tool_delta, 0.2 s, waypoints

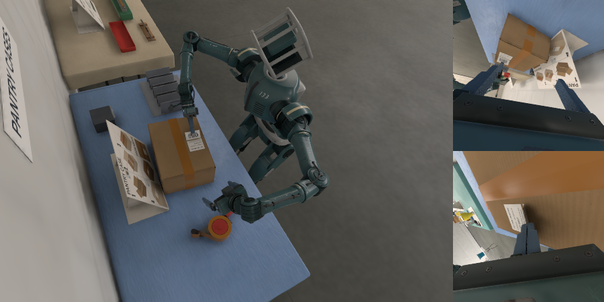R -59 1061 879, 23 73 -64, -25 68 69, 0. L 68 912 463, -44 66 61, -79 3 -61, 110. Base. Camera 1240, 9 81 58, 99 -11 0

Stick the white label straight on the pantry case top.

R500503504498500500499 L500501500500500500500 B500500500
